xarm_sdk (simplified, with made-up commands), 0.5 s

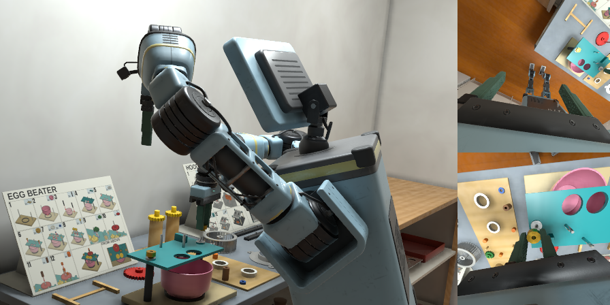R 419 -309 1015, 1 0 -100, 20 98 0, 26. L 406 161 1332, 0 0 -100, 0 -100 0, 110. Base. Camera -104 1510 1544, 24 -96 -16, -96 -26 9
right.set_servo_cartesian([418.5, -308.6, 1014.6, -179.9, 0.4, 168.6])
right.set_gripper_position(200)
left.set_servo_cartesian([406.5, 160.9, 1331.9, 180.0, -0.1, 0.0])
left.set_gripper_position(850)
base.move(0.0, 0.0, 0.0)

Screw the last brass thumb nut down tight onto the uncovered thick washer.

right.set_servo_cartesian([418.8, -302.5, 1005.2, -179.9, 0.3, 170.3])
right.set_gripper_position(0)
left.set_servo_cartesian([406.3, 160.8, 1331.9, 180.0, -0.1, 0.0])
base.move(0.0, 0.2, 0.0)
